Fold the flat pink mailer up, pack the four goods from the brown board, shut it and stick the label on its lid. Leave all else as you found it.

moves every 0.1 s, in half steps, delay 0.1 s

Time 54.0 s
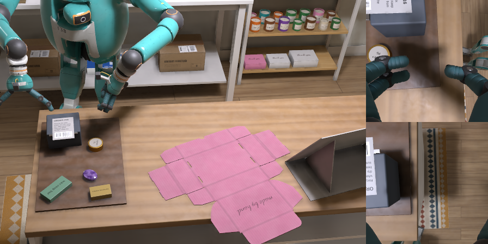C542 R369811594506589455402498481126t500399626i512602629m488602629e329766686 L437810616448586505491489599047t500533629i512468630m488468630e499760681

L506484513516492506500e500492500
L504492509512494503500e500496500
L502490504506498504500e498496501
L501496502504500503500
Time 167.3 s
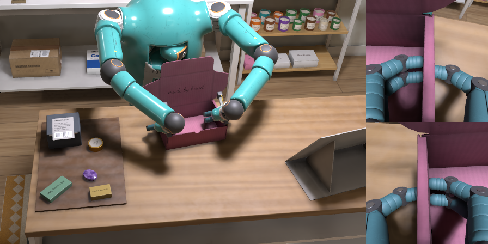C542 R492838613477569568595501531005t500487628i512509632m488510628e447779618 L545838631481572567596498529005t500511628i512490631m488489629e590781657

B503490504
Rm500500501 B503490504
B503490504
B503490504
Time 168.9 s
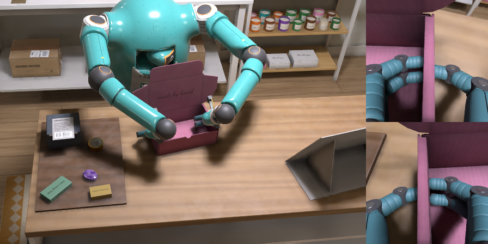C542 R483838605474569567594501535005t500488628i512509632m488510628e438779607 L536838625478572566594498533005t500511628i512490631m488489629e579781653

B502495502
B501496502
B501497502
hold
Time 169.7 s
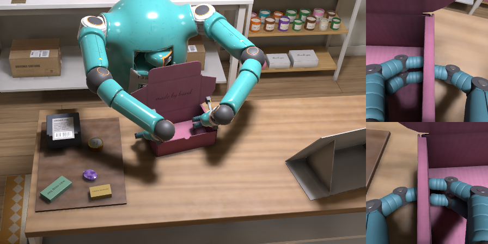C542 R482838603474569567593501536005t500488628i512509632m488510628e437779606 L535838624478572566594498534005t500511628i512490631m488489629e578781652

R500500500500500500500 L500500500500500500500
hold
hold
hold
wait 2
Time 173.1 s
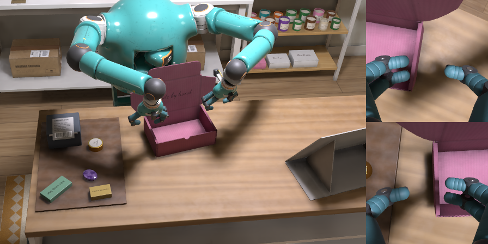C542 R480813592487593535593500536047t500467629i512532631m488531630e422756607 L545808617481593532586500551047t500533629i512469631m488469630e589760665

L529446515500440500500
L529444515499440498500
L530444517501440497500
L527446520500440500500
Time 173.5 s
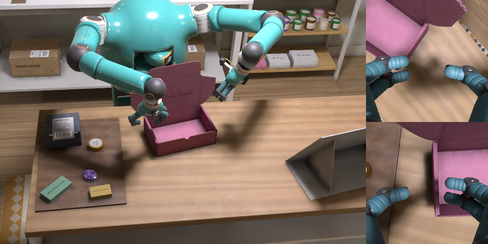C542 R481813592487593535593500536047t500467629i512532631m488531630e422756607 L553795620469593519550499586047t500533629i512469631m488469630e598753679

L515452532500440500500e527476571
L504456549500440500500e526476578
L493458561500440500500e524480582
L489458565500440500500e520484584
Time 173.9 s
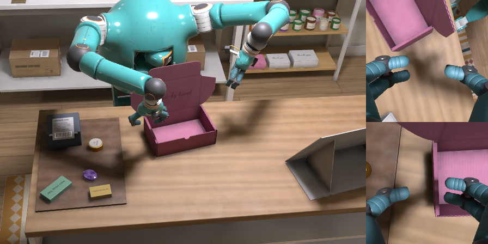C542 R481813592487593535593500536047t500467629i512532631m488531630e422756607 L555785628465594503508500600047t500533629i512469631m488469630e603748696

L487460566502440499500
L487464561502444499500
L491478537500464500500
L497492512
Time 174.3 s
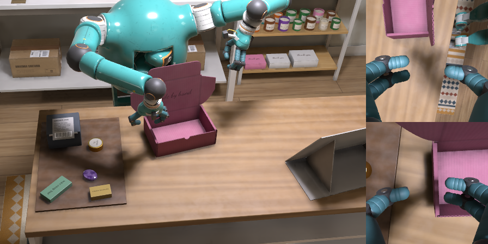C542 R481813592487593535593500536047t500467629i512532631m488531630e422756607 L552777641467594488467500594047t500533629i512469631m488469630e606747710

hold
hold
hold
hold
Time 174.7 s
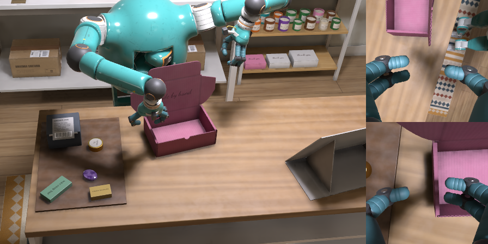C542 R481813592487593535593500536047t500467629i512532631m488531630e422756607 L552776641468594488465500594047t500533629i512469631m488469630e606747710

hold
R499498503
hold
hold
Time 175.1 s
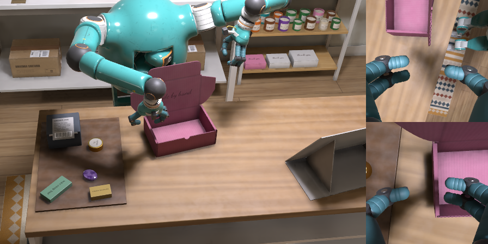C542 R480813593487593535593500536047t500467629i512532631m488531630e422756607 L552776641467594488465500594047t500533629i512469631m488469630e606747710

hold
Lt500501502i500498502m500498502
Lt500509509i500490509m500490509
Lt500522515i500476515m500476515
Lt500535514i500465513m500465513
Lt500532507i500469507m500469507
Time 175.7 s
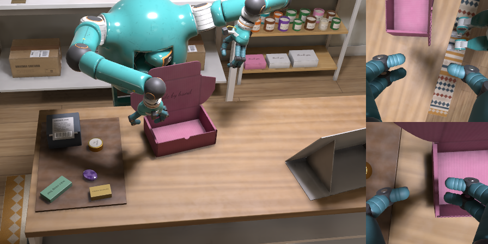C542 R480813593487593535593500536047t500467629i512532631m488531630e422756607 L552777641467594488465500594079t500547642i512452643m488452643e606747710

Lt500519502
Lt500509499i500493500m500493500
hold
hold
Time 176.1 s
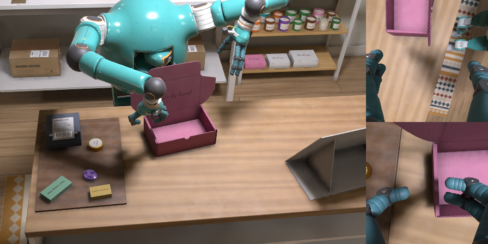C542 R480813593487593535593500536047t500467629i512532631m488531630e422756607 L552777641467594488465500594126t500574646i512426647m488426646e606747710

Rt500499502i500501502m500502502
Rt500492509i500509509m500510509
Rt500478516i500524515m500525516
Rt500464514i500535513m500535514
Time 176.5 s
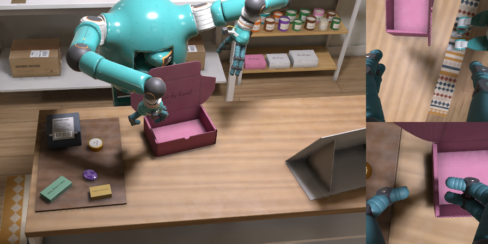C542 R480813593487593535593500536058t500462635i512537637m488537636e422756607 L552777641467594488465500594126t500575645i512426647m488426647e606747710

Rt500469507i500531507m500531507
Rt500480500
Rt500491499i500507500m500507500
Ri500502500m500502500
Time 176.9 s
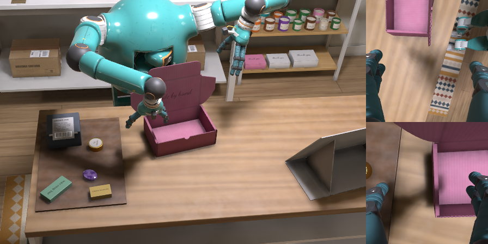C542 R480813593487593535593500536126t500426646i512573647m488573647e422756607 L552776641467594488465500594126t500575645i512426647m488426647e606747710

hold
R483498488496508500500t500509500i500493500m500492500
R451496463487524500500t500512500i500488500m500488500
R427492444479536499500m500489499e424484508
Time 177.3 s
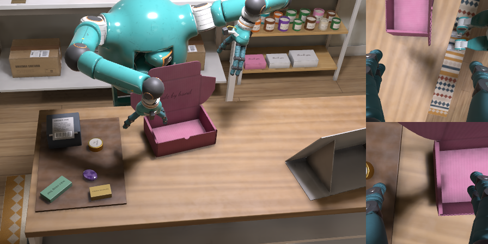C542 R476812589489594532596501528117t500432646i512567647m488566647e417755607 L553777641467594488465500594126t500575645i512426647m488426647e606747710

R417492438477540498500t500508499i500490499m500490499e423478515
R417490438477540498500t500507499i500490499m500489499
R420492439476540500500t500506500i500489500m500490500
R419494437476540500500t500506500i500495500m500494500
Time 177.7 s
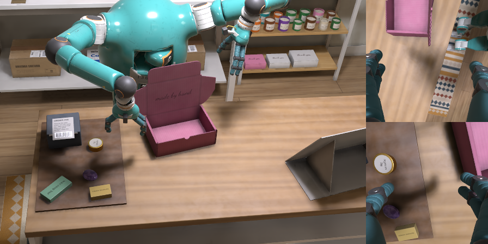C542 R459811575498599517600502498095t500442646i512554646m488553646e400752611 L552777641467594488465500594126t500575645i512426647m488426647e606746710

R419492437475540499500t500507500i500496500m500497500
R419496437478538500500t500499500i500497500m500496500e450492521
R422504438482532504500t500498500i500498500m500499500
R423512437486526507500t500503500
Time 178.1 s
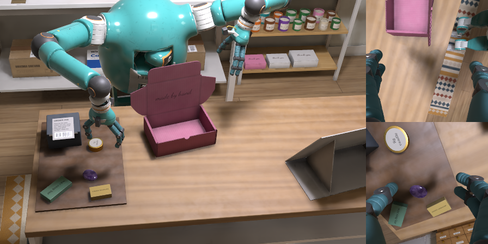C542 R444810563501600503596500473088t500445646i512550647m488550646e391751614 L552777642467594488465500594126t500575645i512426647m488426647e606746710

R422516438487524506500t500506500i500496500m500497500
R422516438487524506500t500504500i500499500m500501500
R422514438486524507500t500502500i500501500m500501500
R422514438486524507500i500502500e498510496
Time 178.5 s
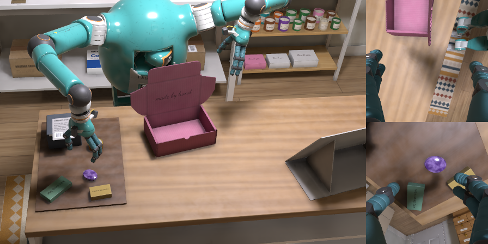C542 R425814547495600493589501454083t500449646i512549647m488549646e387755615 L552776641467594488465500594126t500575645i512426647m488426647e606746710

R423514437486524507500e505508496
R437512448489520505500
R467506473
hold
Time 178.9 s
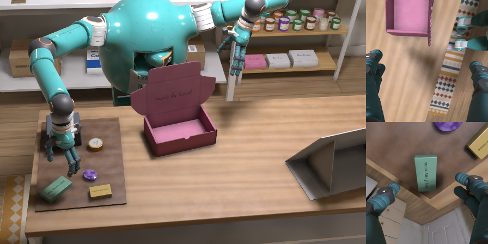C542 R412816537491599487582500442084t500449646i512550647m488550646e388757614 L552777641467594488465500594126t500575645i512426647m488426647e606747710

R503498501498500501500
hold
R500500500
R494514492t500505500i500495500m500495500
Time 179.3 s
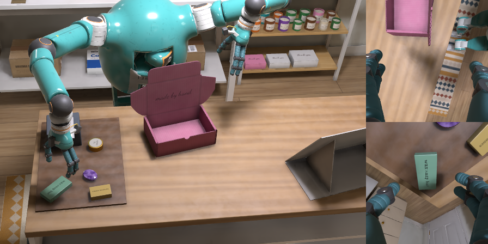C542 R412816537490599486582500442084t500449646i512550647m488550646e388757614 L552776642467594488465500594126t500575645i512426647m488426647e606747710

R483540477
R479562470i500495500m500495500
R482572476t500502500i500495500m500495500
R490566487i500495500m500495500
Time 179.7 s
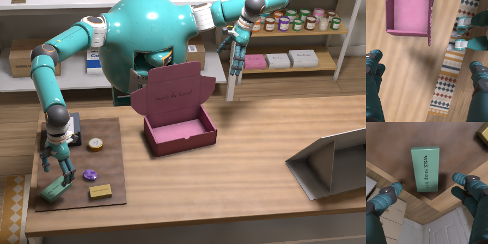C542 R409827532490599486582500442074t500454646i512545647m488545646e391763611 L552777641468594488465500594126t500575645i512426647m488426647e606747710

R496556495t500502500i500495500m500495500
R501538497t500503500i500495500m500495500
R502520499t500503500i500495500m500495500
Rt500504500i500495500m500495500
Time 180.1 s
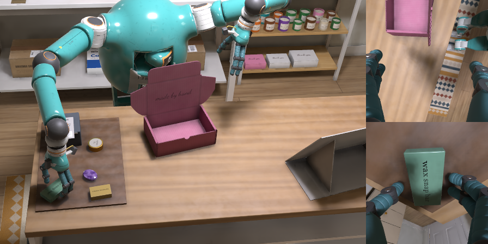C542 R408836531490599486582500442066t500456646i512539647m488539646e391768610 L552776641467594488465500594126t500575645i512426647m488426647e606747710

Rt500505500i500495500m500495500
Rt500505500i500495500m500495500
Rt500505500i500495500m500495500
Rt500505500i500495500m500495500
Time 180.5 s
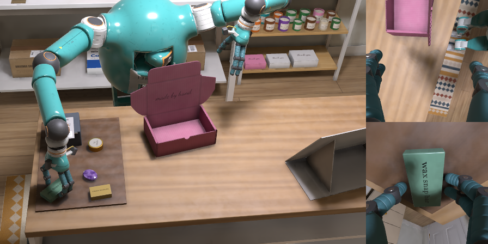C542 R408836531490599486582500442055t500462646i512533647m488533646e391768610 L552776641467594488465500594126t500575645i512426647m488426647e606747710

Rt500505500i500495500m500495500
Rt500505500i500495500m500495500
Rt500505500i500495500m500495500
Rt500502500i500499500m500499500
Rt500507498i500496499m500496499
Rt500511497i500493498m500493498
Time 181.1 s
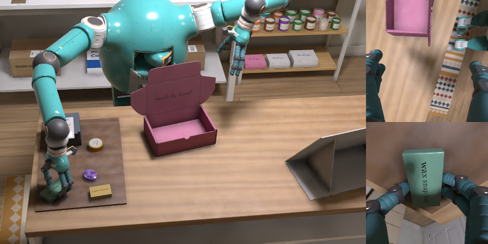C542 R408836531490599486582500442047t500465646i512530647m488529647e391768610 L552777641467594488465500594126t500575645i512426647m488426647e606747710

Rt500512497i500491498m500492498
Rt500512498i500490498m500491498
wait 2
R504462503500502500500e501476506
R511428510e498458510
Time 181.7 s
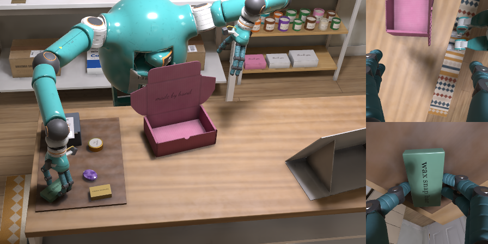C542 R408836531490599486581500442045t500467646i512529647m488529646e391766610 L552777641467594488465500594126t500575645i512426647m488426647e606747710

R536418529500506500500e490452516
R558434552501512502500e485456516
R570444559500516500500e491456518
R575458564500516500500e496460515
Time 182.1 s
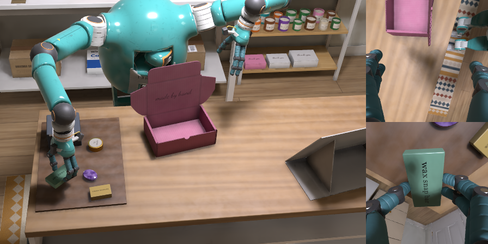C542 R417819539489598486578500437045t500467646i512529647m488529646e389756614 L552776641467594488465500594126t500575645i512426647m488426647e606746710

R579478569502518499500
R583486571500520500500
R585494572500520500500
R585496572502520499500e521482499
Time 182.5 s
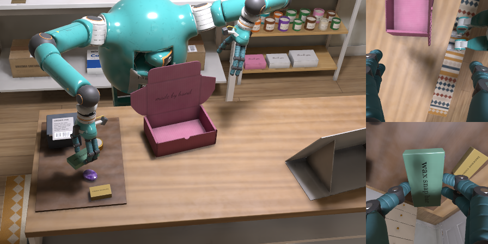C542 R434815554487598488568500427045t500467646i512529647m488529646e390751615 L552776641467594488465500594126t500575645i512426647m488426647e606747710

R585496572502520499500e533478495
R584496573500520500500
R585496572500520500500
R585496570501520497500
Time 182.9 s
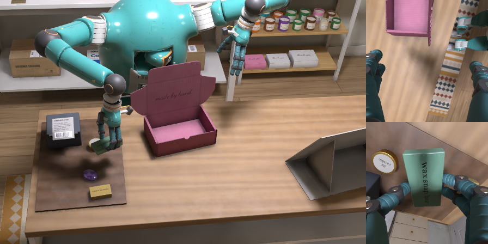C542 R450814568486598490559500419045t500467646i512529647m488529646e395748614 L552776641467594488465500594126t500575645i512426647m488426647e606746710

R585496572501520497500e553480495
R585496572500520500500
R591496565500516500500
R594498557502512499500
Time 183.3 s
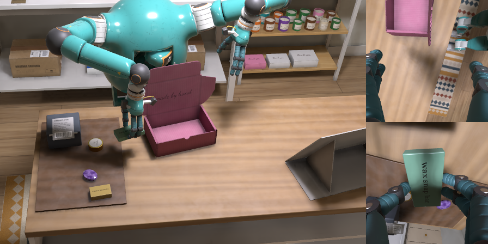C542 R470813585484598492545500411045t500467646i512529647m488529646e411744612 L552777641468594488465500594126t500575645i512426647m488426647e606747710

R599500550502508499500e585496497
R601502545500506500500e592496503
R603502544499506498500e595498508
R601502545499506498500e595500514
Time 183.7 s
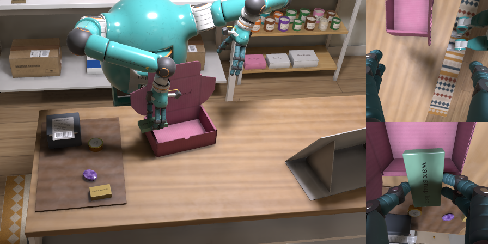C542 R491814596484598493539500408045t500467646i512529647m488529646e430743613 L552776641468594488465500594126t500575645i512426647m488426647e606746710

R601504545500504500500
R598508544500504500500
R584532537
R565560529
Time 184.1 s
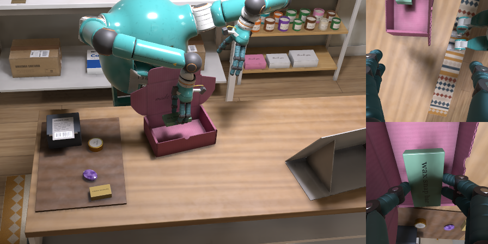C542 R513815606483598494536500407045t500467646i512529647m488529646e451747617 L552776642468594488465500594126t500575645i512426647m488426647e606747710

R536580514e541540503
R512586503e518538496
R500574500 L500500500
R498556501
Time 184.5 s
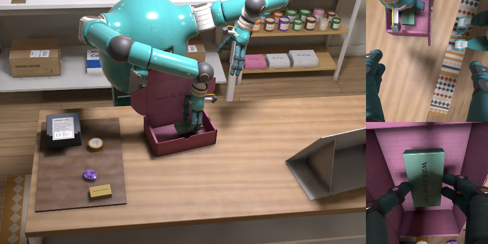C542 R519832609483598494536500407045t500467646i512529647m488529646e457755617 L552776641467594488465500594126t500575645i512426647m488426647e606746710

R498532501
hold
hold
hold
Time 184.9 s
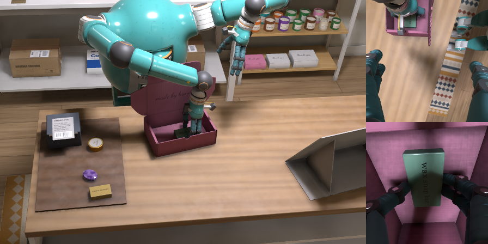C542 R519837609484598494536500407045t500467646i512529647m488529646e457758616 L552777642467594488465500594126t500575645i512426647m488426647e606746710

Rt500509498i500493498m500493498
R500498500t500503500i500498500m500498500
Rt500499500i500501500m500501500
R500496500t500498500i500502500m500502500
Rt500497500i500503500m500503500
R500490500t500496500i500504500m500504500
R500456500t500489500i500513500m500513500
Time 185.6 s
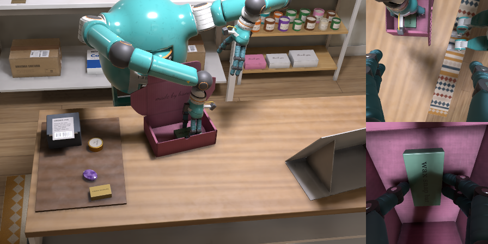C542 R519837609484598494536500407051t500464646i512532647m488532647e457757616 L552777641467594488465500594126t500575645i512426647m488426647e606746710

R499418498t500482500i500520500m500520500
R491400491t500478500i500525500m500525500e481446511 Le499500498
R478406482e473448508
R450434469500494500500
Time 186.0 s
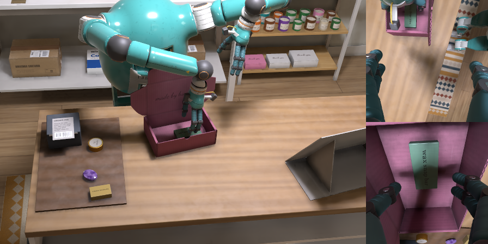C542 R518820607484599494536500407093t500444646i512554647m488554647e453747618 L553777642467594488465500594126t500575645i512426647m488426647e606747710

R425464458500488500500
R407482454500484500500
R402490452501482502500e406490480
R402492452501482502500e407492487
